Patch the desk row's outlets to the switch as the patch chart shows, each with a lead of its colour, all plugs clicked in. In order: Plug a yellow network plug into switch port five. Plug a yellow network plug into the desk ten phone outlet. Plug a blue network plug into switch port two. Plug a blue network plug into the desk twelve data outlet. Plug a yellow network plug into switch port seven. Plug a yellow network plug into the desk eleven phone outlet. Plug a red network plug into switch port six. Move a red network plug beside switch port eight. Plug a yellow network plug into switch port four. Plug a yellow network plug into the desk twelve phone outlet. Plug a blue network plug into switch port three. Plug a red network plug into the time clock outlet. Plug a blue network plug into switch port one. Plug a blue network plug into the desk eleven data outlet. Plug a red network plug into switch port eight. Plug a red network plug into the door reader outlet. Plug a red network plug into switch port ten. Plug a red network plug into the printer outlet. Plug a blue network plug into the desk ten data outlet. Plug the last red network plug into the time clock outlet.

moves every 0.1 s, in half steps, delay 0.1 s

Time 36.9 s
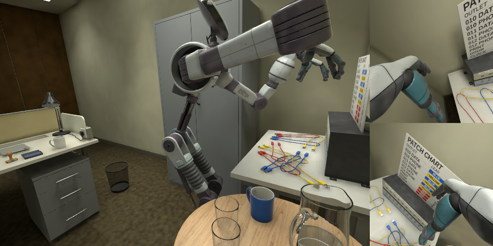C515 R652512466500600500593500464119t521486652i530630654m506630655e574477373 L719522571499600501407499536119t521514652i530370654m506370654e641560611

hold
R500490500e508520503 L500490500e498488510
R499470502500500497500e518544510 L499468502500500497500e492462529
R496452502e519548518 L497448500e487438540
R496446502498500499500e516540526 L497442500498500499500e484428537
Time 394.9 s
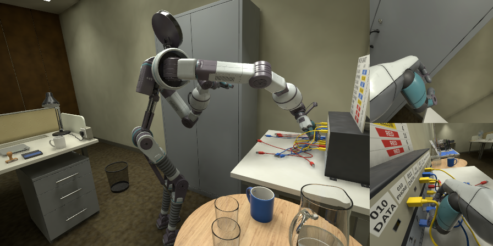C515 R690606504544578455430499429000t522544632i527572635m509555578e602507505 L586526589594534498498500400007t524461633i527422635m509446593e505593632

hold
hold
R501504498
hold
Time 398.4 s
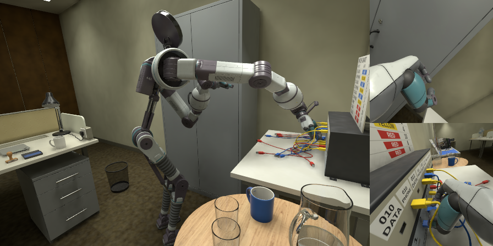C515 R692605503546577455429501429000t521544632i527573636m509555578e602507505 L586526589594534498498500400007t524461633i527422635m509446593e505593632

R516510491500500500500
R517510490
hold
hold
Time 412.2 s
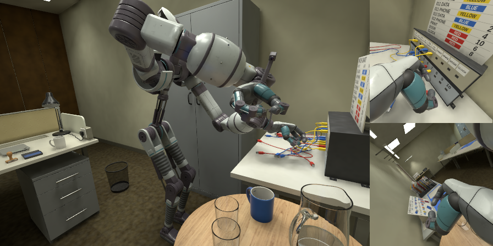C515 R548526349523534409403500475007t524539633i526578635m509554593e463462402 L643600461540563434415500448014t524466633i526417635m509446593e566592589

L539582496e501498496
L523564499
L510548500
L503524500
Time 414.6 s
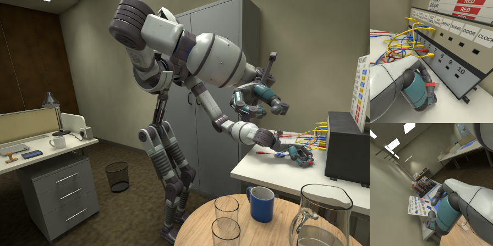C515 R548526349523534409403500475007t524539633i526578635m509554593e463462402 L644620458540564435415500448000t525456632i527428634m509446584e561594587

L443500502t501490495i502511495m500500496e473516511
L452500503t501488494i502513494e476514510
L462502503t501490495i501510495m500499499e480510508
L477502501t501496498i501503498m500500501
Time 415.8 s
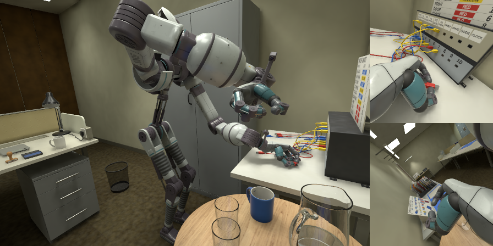C515 R548526349523534409403500475007t524539633i526578635m509554593e463462402 L631620459540564435415500448010t525463632i527421634m509446584e555597589

Lt499501501i499499501m500500507
Lm499499506
Lm499499505
hold
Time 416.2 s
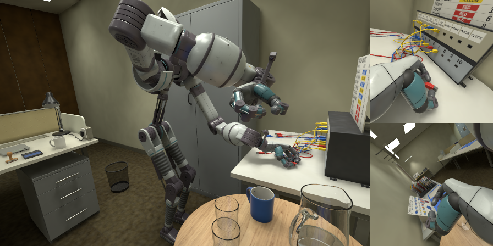C515 R547526349523534409403500475007t524539633i526578635m509554593e463462402 L630620458540564435415500448014t524466633i526418635m508446592e555597589

hold
hold
hold
hold
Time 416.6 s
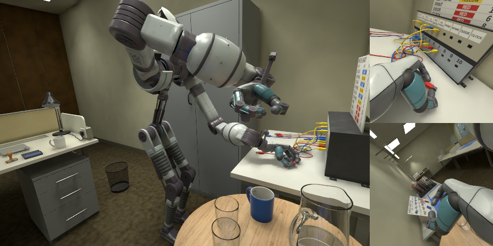C515 R547526349523534409403500475007t524539633i526578635m509554593e463462402 L630620459540565435415500448014t524466633i526417635m508446594e555597589

L510502510509536504500m501499501e548486560
L518502520514566508500m501499500e588464605
L516502519510550507500
L507504507502520504500t500499500i500502500
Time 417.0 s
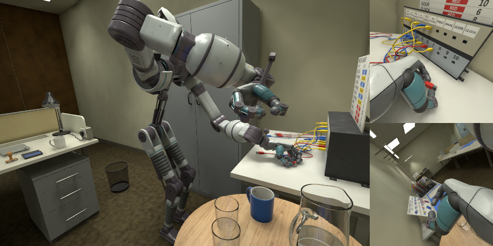C515 R547526349523534409403500475007t524539633i526578635m509554593e463461402 L632621461520570432404501473014t524466633i526418635m509445594e567592602

Lt500495500i500505500m500500499
hold
Li500502500
Lt500502500
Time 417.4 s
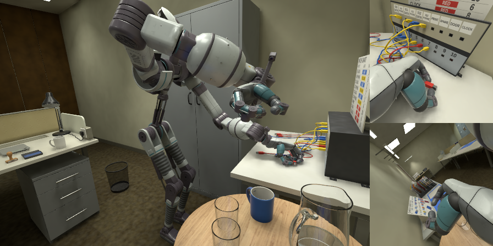C515 R547527349523534409403500475007t524539633i526578635m509554593e463462402 L632621461516571431403500478009t524462633i526421635m509445593e568592603

Lt501496497i501508497m500501498
Lt502488494i503515493m500501496
Lt503481491i504519490
Lt502482492i503516492m500500496
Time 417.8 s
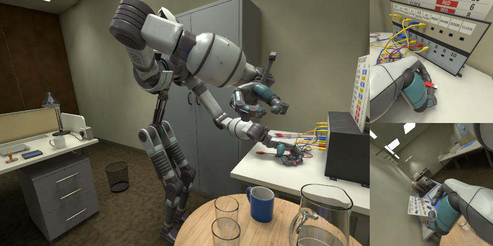C515 R548526349523534409403500475007t524539633i526578635m509554593e463462402 L632621461516571431403500478003t524460632i528428633m509446589e568592603

Lt502483493i502514494m500500496
Li502514494m500500496
Lt503483492i503514494m500500496
Li501515493m500500496
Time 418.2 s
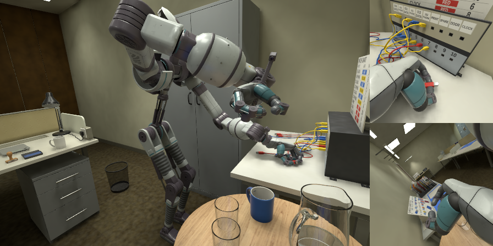C515 R548526349523534409403500475007t524539633i526578635m509554593e463462402 L632622461515571431403500478000t524457632i530430633m509446584e568592603

Lt502484493i497513494m500500496
Lt503489496i493508497m500500496
Lt503493498i494507497m500499497
Lt503492497i500510495
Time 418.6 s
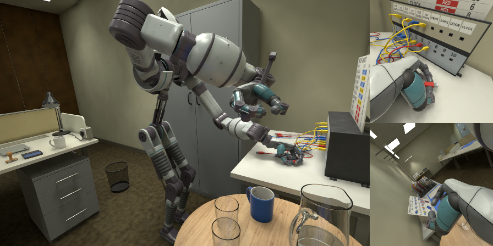C515 R547526349523534409403500475007t524539633i526578635m509554593e463461402 L632621461516571431403500478000t522455632i529429635m509446579e568592603

Lm500498499
Lt503489496i502512494m500499500
Lt504487495i503513493
Lt504486494i503514492
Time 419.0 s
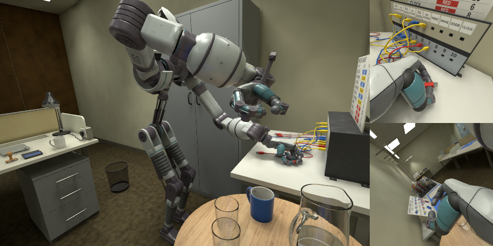C515 R547526349523534409403500475007t524539633i526578635m509554593e463461402 L632621461515571431403499478000t522456632i527429635m509444578e568592603

Lt502492497i501509496
Lt500499499i499502499
Lt500501500i499500500
Lt500501500i500499500
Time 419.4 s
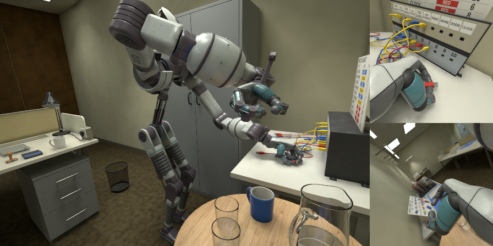C515 R547526349523534409403500475007t524539633i526578635m509554593e463461402 L632621461515571431403499478000t522457632i527429636m509444578e568592603

Lt500501500
Lt500501500i500499499
Lt500505500i499497499
Lt501507501i499493499m500501506
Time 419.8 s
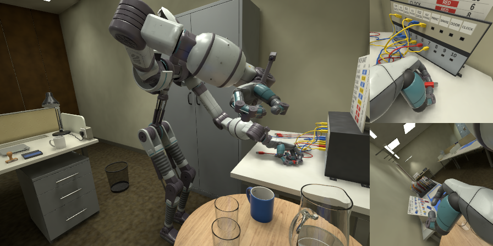C515 R548526349523534409403500475007t524539633i526578635m509554593e463462402 L632621461515571431403499478002t522458632i527427636m509444578e568592603

Lt502508502i499493500m500501507
Lt502506502i500497500m500500507
L500498500t501504501m500500509
L500490500t500500501i500501500m499500510
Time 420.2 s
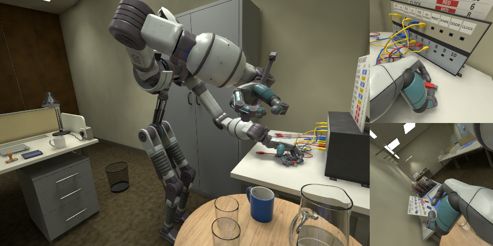C515 R547526349523534409403500475007t524539633i526578635m509554593e463461402 L632621461515571431403500478013t524466633i526420635m509445586e567592603

L499484502t500497500m499500509
L498486506t500496500
L498494510m500500499
L500498507
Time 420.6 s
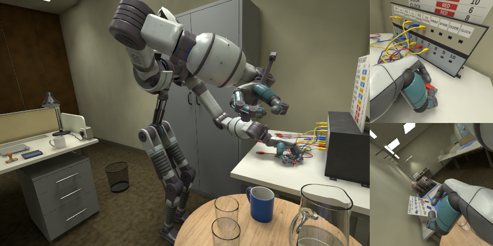C515 R548526349523534409403500475007t524539633i526578635m509554593e463461402 L631619462516571431403500478010t524464634i526421635m508445596e568592605

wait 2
Lm500500499
hold
B500499500
L502500501500502500500 B499498501
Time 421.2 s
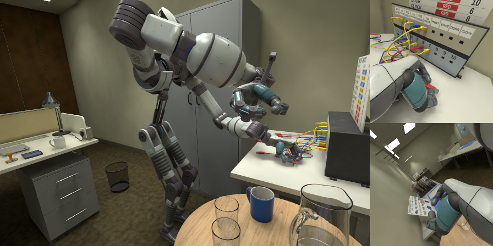C515 R548526349523534409403500475007t524539633i526578635m509554593e463461402 L631619462516571431403500478009t524462634i526421635m508445593e568592605

L503500502 B499497501
L504500505 B499496502
L505500503 B499494502
L505502503 B499493503
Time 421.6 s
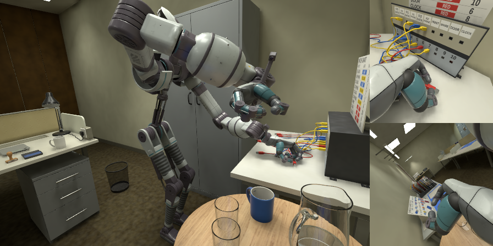C515 R547526348524534409403500475007t524539633i526578635m509554593e463461401 L632619463515571431402500478009t524462634i526421635m508445593e567592605

L505500503500502500500 B498492503
L507500505 B498491503
L508498506 B498490503
L510498507500502500500 B498490504
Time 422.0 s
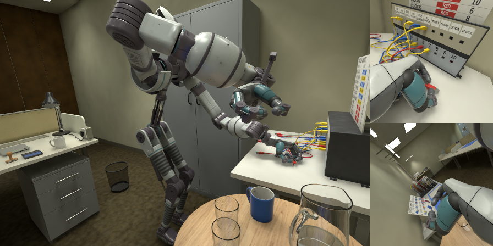C515 R547526346525534409403500474007t524539633i526578635m509554593e462461398 L631619462515571431402499478009t524462634i526421635m508445593e564591604

L511500508 B497489504
L511502508500502500500e512494511 B497487504
L511500508e512492511 B497486505
L511498508500502500500 B497486505
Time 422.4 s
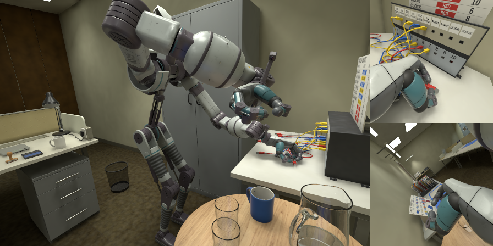C515 R546526343526534410404500473007t524539633i526578635m509554593e460462394 L631619462515571431402500478009t524462634i526421635m508445593e562590603

L511500508 B497486505
L512502511500502500500 B497485506
L515500510 B497485506
L515500510500502500500 B496484506
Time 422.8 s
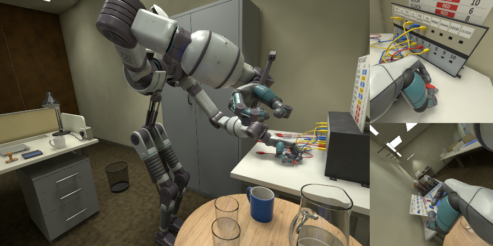C515 R546526340527534410404500471007t524539633i526578635m509554593e459462389 L631619462515571431403500478009t524462634i526421635m508445593e558589602

L513502509500504500500 B496484506
L512500511 B496484506
L515500510500502500500 B497484505
L515500510500502500500 B497483506
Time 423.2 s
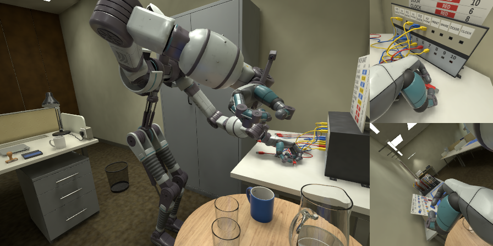C515 R544526336529534411405500469007t524539633i526578635m509554593e457462384 L631619462515571431402500478009t524462634i526421635m508445593e554588601

L515500510500502500500 B496483506
L513500509500502500500e512490514 B496484506
L513498509500504500500 B497484506
L515498510 B497484506
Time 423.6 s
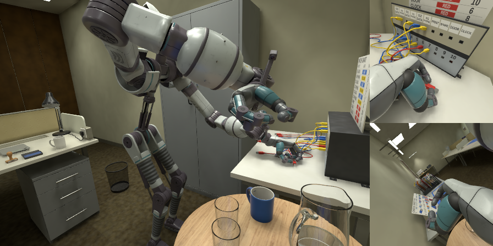C515 R544527332530534411405500468007t524539633i526578635m509554593e455462378 L631619462515571431402500478009t524462634i526421635m508445593e551586600

L515500510500502500500 B496485505
L513502509500502500500 B496485505
L510500510500502500500 B497486505
L510500510500502500500 B497486505
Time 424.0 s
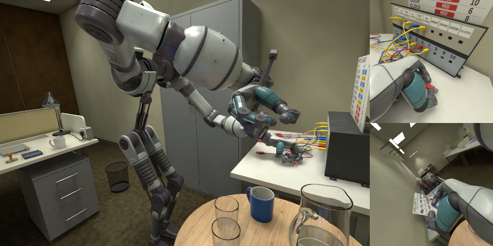C515 R543526328532534412406500466007t524539633i526578635m509554593e454462373 L631619462515571431402500478009t524462634i526421635m508445593e547584598

L511500508500502500500 B497487505
L511500508500502500500 B498488505
L510500507 B498489504
L510502507500502500500 B498490503
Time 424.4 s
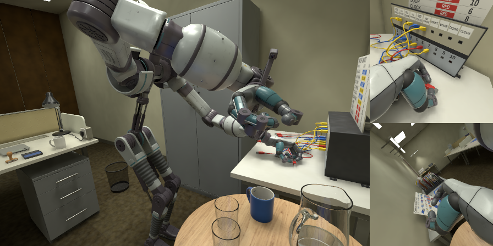C515 R543526325533534412406500465007t524539633i526578635m509554593e453462369 L631618462515571431402500478009t524462634i526421635m508445593e544583596

L508500506 B498490503
L508498506 B498491503
L507500505 B498493503
L505500503 B498494503
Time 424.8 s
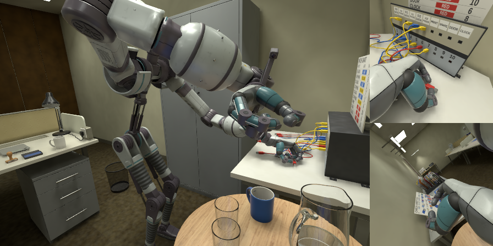C515 R542526323534534412407500464007t524539633i526578635m509554593e452462366 L631619461515571431402500478009t524462634i526421635m508445593e542583595

L504500505500502500500 B499495502
B499496501
L503500502 B499497501
hold
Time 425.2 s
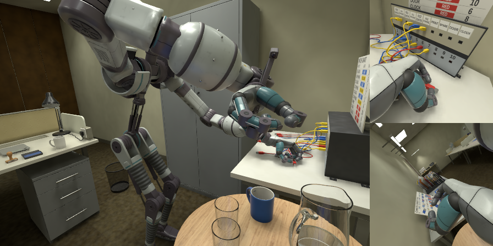C515 R542526322535534413407500463007t524539633i526578635m509554593e452462364 L631619462515571431402500478009t524462634i526421635m508445593e541582595

hold
hold
L502500501500510500500
L504500501503522500500
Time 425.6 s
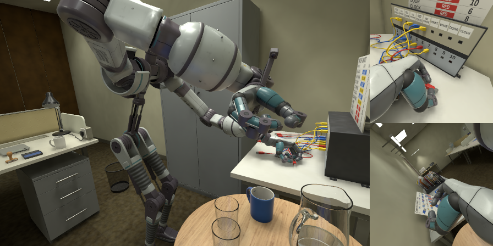C515 R542526322535534413407500463007t524539633i526578635m509554593e452462364 L631619462515571431402500479009t524462634i526421635m508445593e542581596

L508500503503526500500
L507502505502526501500
L505502503502526501500
L506500502500526500500
